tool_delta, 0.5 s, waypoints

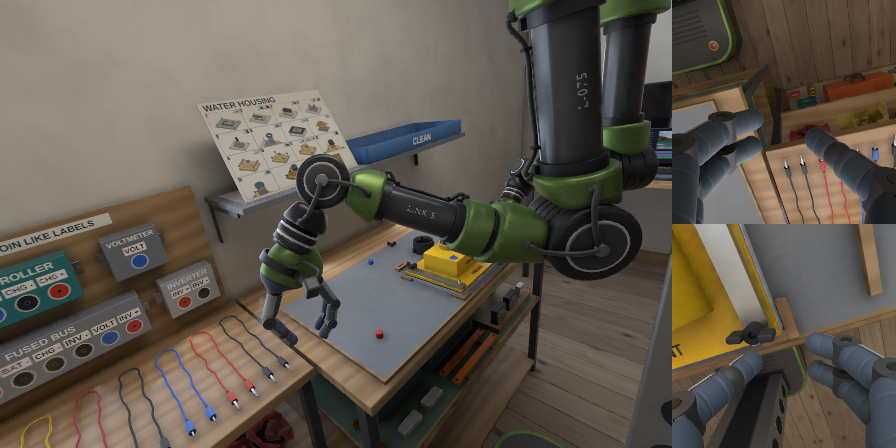R 483 506 953, -8 100 -4, 89 9 45, 32, tips 0 -25 146, 12 24 147, -12 25 147. L -98 322 408, 0 100 -1, -92 -1 -38, 32, tips 0 25 145, 12 -24 147, -12 -24 147. Base. Camera 586, -5 35 94, 99 16 0

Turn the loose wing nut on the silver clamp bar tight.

R522484508500500500499t500500500i500500500m500499500 L500500500t500500500i500500500m500500500 B500500500
